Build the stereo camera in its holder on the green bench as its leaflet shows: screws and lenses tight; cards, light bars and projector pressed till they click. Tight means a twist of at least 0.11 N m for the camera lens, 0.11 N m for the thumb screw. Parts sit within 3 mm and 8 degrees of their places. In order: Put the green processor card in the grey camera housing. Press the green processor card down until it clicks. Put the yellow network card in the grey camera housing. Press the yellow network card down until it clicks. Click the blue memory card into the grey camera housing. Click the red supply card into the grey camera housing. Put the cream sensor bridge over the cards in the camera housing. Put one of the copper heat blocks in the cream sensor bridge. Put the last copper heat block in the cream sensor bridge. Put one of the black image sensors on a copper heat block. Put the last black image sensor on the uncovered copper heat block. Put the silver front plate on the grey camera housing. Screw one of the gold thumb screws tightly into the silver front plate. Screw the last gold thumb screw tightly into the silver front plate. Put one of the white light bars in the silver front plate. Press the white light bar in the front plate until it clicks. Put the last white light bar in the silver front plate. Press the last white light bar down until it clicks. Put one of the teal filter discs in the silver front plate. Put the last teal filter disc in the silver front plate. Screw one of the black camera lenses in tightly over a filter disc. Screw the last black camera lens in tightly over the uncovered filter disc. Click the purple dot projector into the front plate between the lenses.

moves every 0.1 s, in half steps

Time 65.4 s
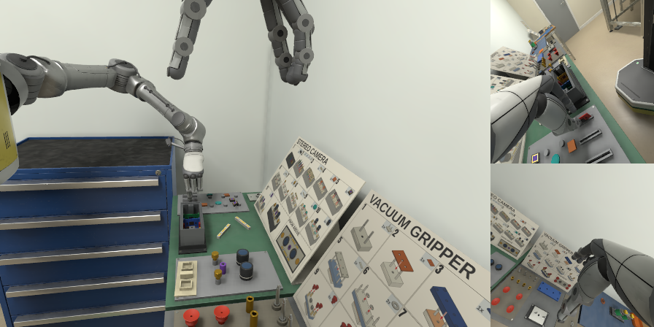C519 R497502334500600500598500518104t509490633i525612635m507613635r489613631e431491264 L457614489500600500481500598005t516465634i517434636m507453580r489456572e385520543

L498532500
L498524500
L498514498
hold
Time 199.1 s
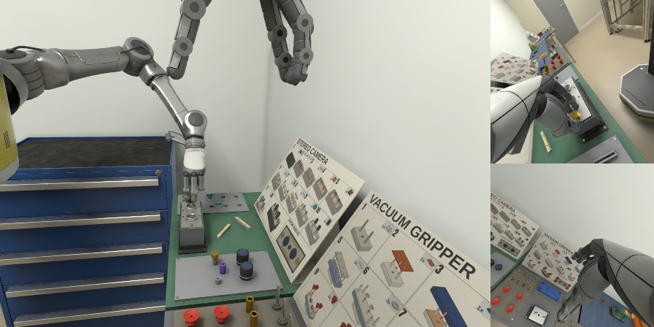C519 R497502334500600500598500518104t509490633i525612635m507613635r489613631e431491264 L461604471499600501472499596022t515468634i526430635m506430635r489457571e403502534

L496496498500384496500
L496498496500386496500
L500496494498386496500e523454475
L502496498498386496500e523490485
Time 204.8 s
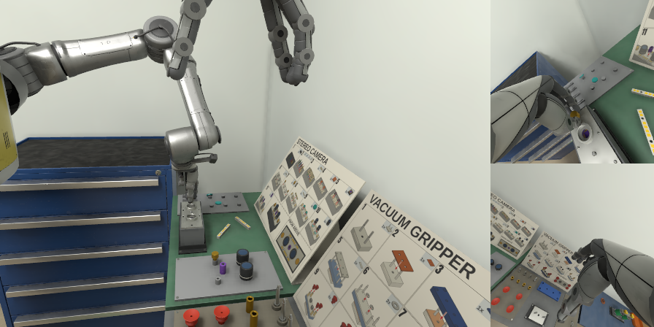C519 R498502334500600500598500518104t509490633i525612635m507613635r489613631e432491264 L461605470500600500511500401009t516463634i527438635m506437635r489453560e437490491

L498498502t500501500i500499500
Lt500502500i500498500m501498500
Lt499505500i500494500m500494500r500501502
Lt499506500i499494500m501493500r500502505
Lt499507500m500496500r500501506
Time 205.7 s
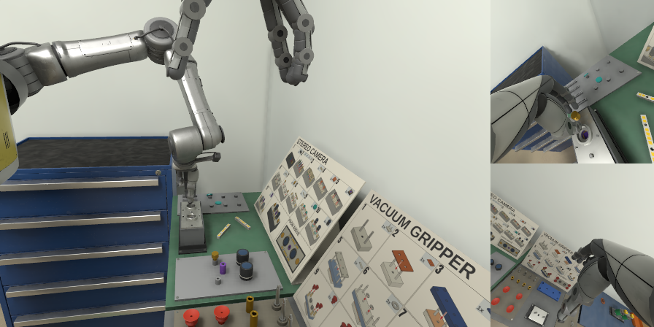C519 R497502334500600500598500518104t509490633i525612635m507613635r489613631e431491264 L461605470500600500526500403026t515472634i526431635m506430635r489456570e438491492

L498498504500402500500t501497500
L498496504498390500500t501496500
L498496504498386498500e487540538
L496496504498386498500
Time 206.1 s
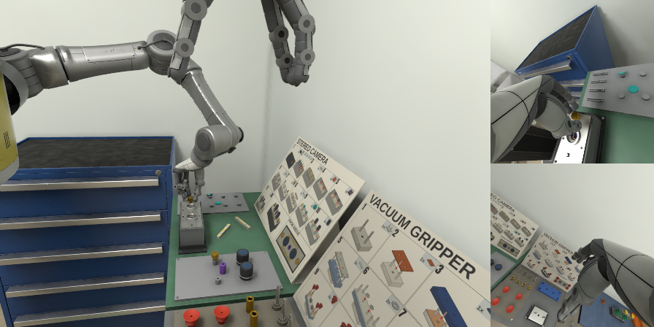C519 R498503334500600500598500518104t509490633i525612635m507613635r489613631e432491264 L461604471500600501585500448022t515469634i526431635m506430635r489456571e436499498

L496498502498386500500
L496500502498386500500
L498500504498386500500e458522562
L498500504498386498500
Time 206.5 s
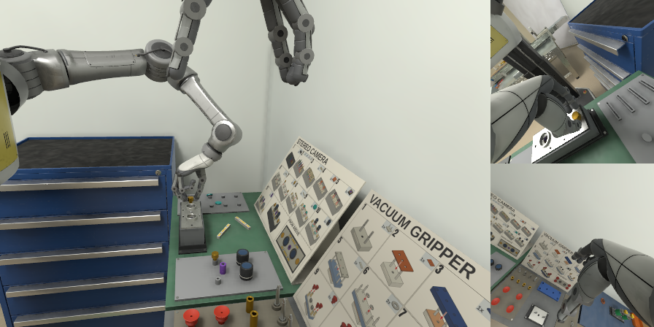C519 R498502334500600500598500518104t509490633i525612635m507613635r489613631e431491264 L461604471500600501596500529022t515468634i526431635m506430635r489456571e429505511

L496498502498386498500
L494498502498386498500
L496498502498386498500
L496498502498386498500e420492563
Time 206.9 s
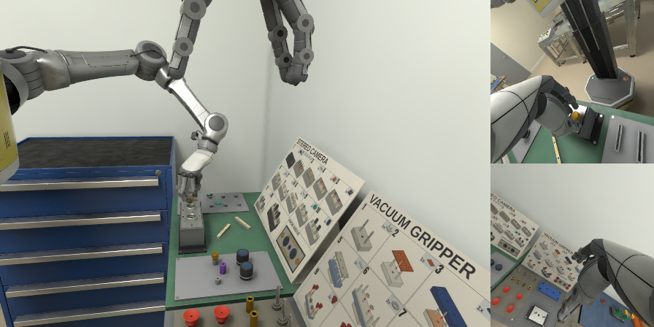C519 R497502334500600500598500518104t509490633i525612635m507613635r489613631e431491264 L461604471499600502543499590022t515468634i526431635m506430635r489456571e415505525

L496498502498386496500
L496498500498386496500
L496498498498386496500
L498496498498384496500
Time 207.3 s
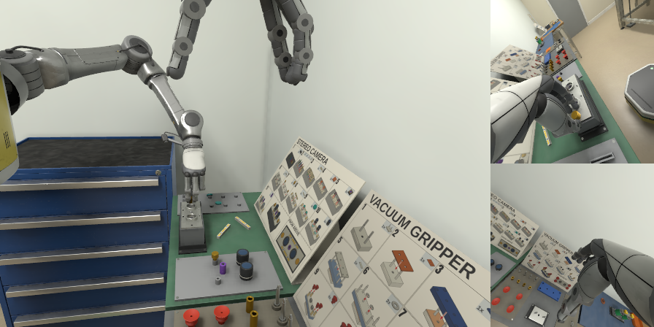C519 R497502334500600500598500518104t509490633i525612635m507613635r489613631e432491264 L461604471499600501472498596022t515468634i526431635m506430635r489456571e400500534

L498496496498386496500
L500496496498386496500e517462481
L500496498498386496500e518504489
L496500502502386500500e516550501
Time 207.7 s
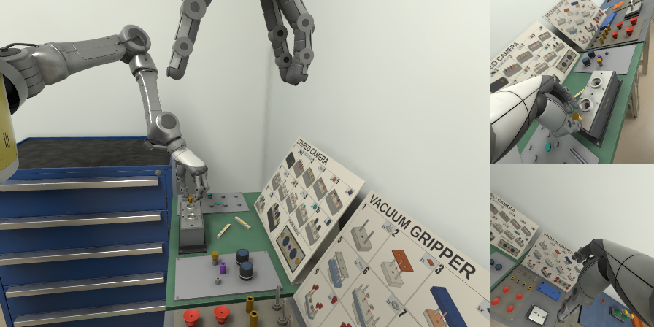C519 R498502334500600500598500518104t509490633i525612635m507613635r489613631e432491264 L462604470500600498406501533023t515470635i526430635m506430635r489456571e401494533

L492502502502386500500e528576499
L490504502504386500500e557566478
L494504500504388500500e582546451
L496504496504402500500
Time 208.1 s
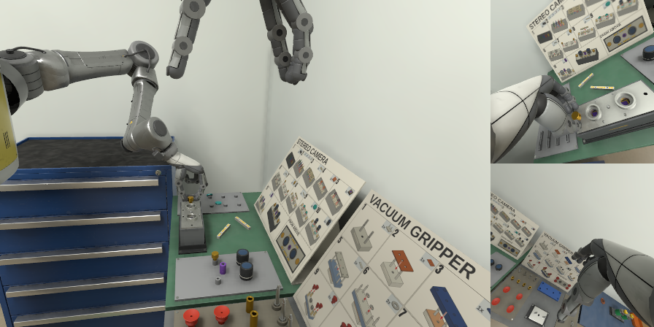C519 R497502334500600500598500518104t509490633i525612635m507613635r489613631e432491264 L461605471500600498412499452022t515469634i526430635m506430635r489456571e410506529

L498500496504422500500t500499500
L496500498504452500500t501496500i500504500m500504500
L496498500504480500500t501495500m500505500
Lt501495500i500505500m500505500
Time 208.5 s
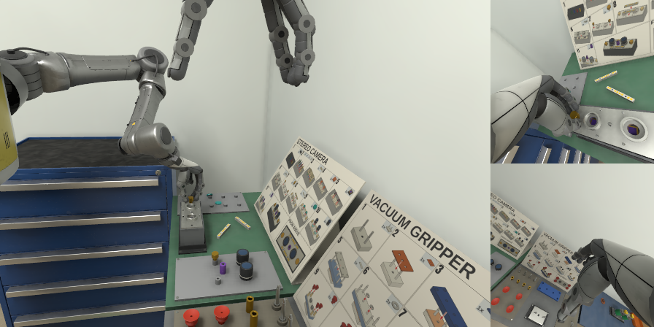C519 R498503334500600500598500518104t509490633i525612635m507613635r489613631e432491264 L461605470500600500436500423016t516466634i526433635m506433635r489456571e418510523

Lt500498500i500505500m501505500
Lt500500499i500505500m501505500
Li500505500m500501500
Lt501491498i499503499m499503498
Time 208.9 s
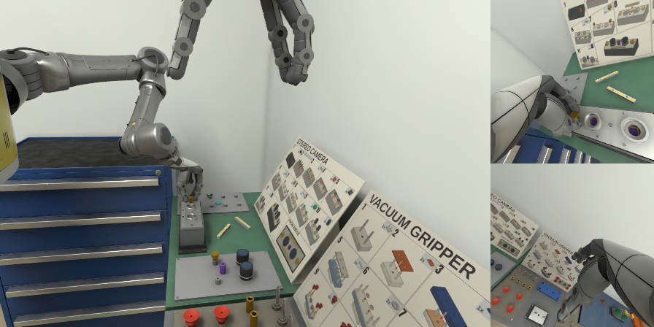C519 R498502334500600500598500518104t509490633i525612635m507613635r489613631e432491264 L461605471500600500436501423012t516466634i526438636m507437636r489456571e419510522

Lt502479494i498506497m499508496r500500497
Lt503474491i498509496m499511495
Lt502479493i498508497m500509496r500500497
L498498502500518500500t502481493r500500497e490494508
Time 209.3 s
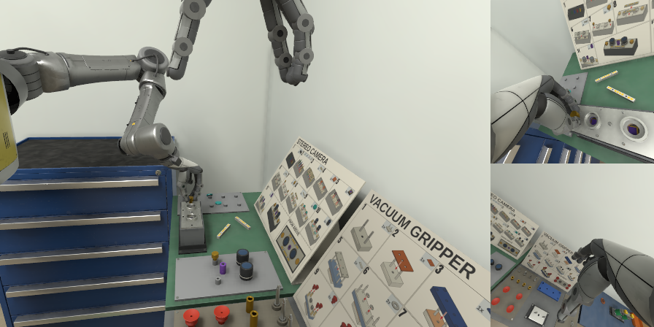C519 R497502334500600500598500518104t509490633i525612635m507613635r489613631e432491264 L461605470500600500436501423008t516463634i526438635m506438635r489456569e419510522

L498498502500544500500t502481493r500500497
L498498502498576500500t502480493i498509497r500500497e445482542
L498498502498600500500t502477492i498511496m499511495r500499497
L498498502500614498500t502474490i498512495m499512494r500499497e416470555
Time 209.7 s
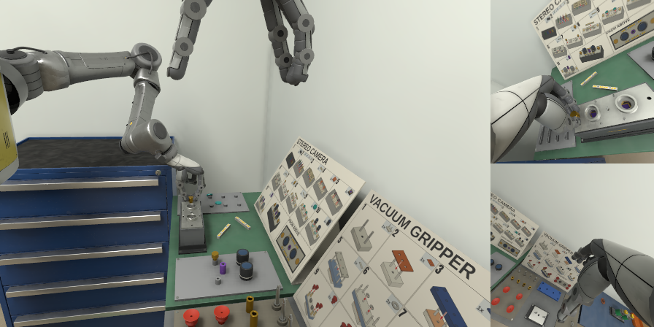C519 R497502334500600500598500518104t509490633i525612635m507613635r489613631e432491264 L461605470500600500407500463008t516463634i525438635m507438635r489456564e409507530

L496498502500618498500t502472489i498513495m499513494r500499497
L496498502498618500500t502472489e431480535
L498498502498618500500t502473489r500499498
L498498502498620500500t502473489
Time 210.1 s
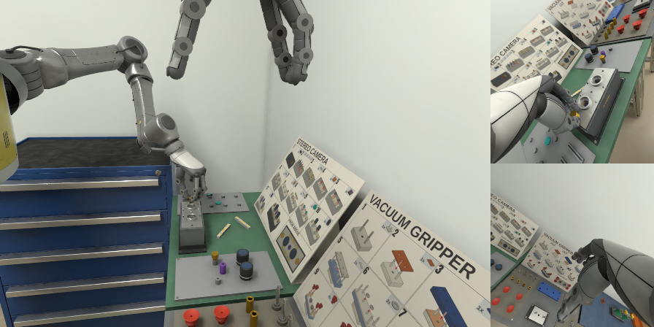C519 R497502334500600500598500518104t509490633i525612635m507613635r489613631e432491264 L461605470500600501407499536007t516462634i526439635m505438635r489455561e396501537

L500498502498618500500t502473489r499499499
L500498500498618500500t502473489e559478462
L500496500498618500500t502473489r500499500e561510466
L500496500500618502500t502473489e561542470
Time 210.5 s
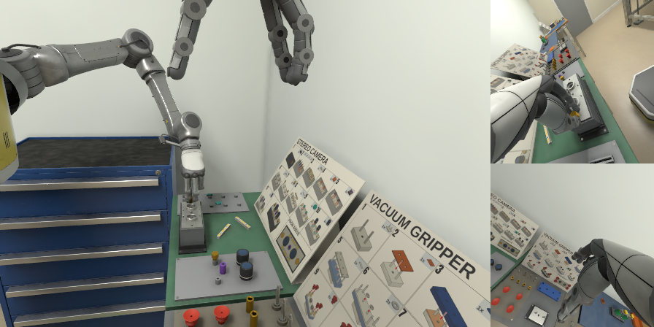C519 R498502334500600500598500518104t509490633i525612635m507613635r489613631e432491264 L461605471502600500478501598007t516462634i526439635m505438635r489454560e405497531

L498498502502618502500t501473489
L498498502502618502500t501473489
L498498500502618502500t501474489
L500498498502616502500t501474489
